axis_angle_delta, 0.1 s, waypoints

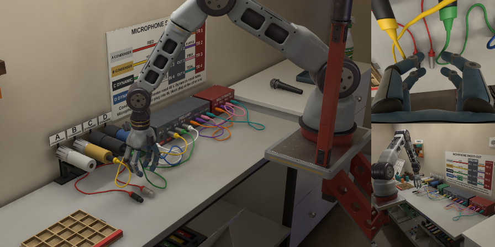R 653 358 86, 0 0 -100, -13 -99 0, 31, tips 19 -24 146, 18 23 146, -18 24 147, -18 -24 147. Base. Camera -308 1359 866, 56 -72 -41, -79 -62 0

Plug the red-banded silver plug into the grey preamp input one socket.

position: -0.1 -0.1 -0.7; rotation: -0.01 -0.21 0.98 0.6; gripper: 3.1; thumb: 0.0 0.0 0.0; index: 0.0 0.0 0.0; middle: 0.0 0.1 0.0; ring: 0.0 0.0 0.0
base: 0.0 0.0 0.0
